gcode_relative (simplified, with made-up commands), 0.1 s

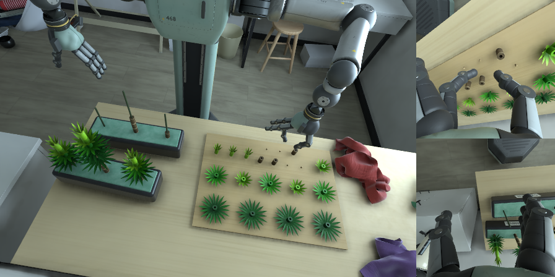R 371 -318 252, 0 0 -100, 0 100 0, 126, tips 0 -75 145, 23 74 147, 0 74 147, -23 74 147. L 417 465 83, 12 -9 -99, 53 85 -1, 30, tips 0 25 145, 23 -103 129, 0 -23 147, -23 -102 130. Base. Camera 936 159 805, -55 -1 -84, -14 99 8

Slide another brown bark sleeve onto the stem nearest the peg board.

T2 G91 G1 X-0.8 Y10.5 Z-4.4 A0.0 B0.0 C0.0 S29.5
